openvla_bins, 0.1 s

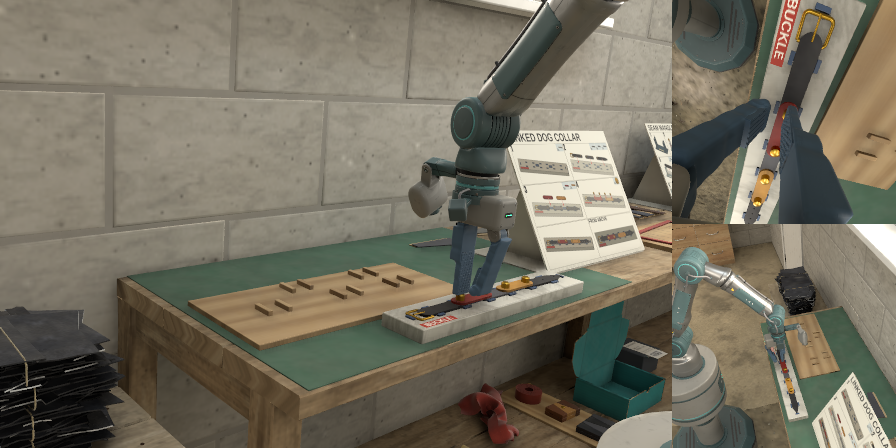R 197 96 1024, -8 97 22, -67 -21 71, 17. Camera 1185, 8 -97 -23

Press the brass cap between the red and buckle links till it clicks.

129 115 124 131 128 130 61
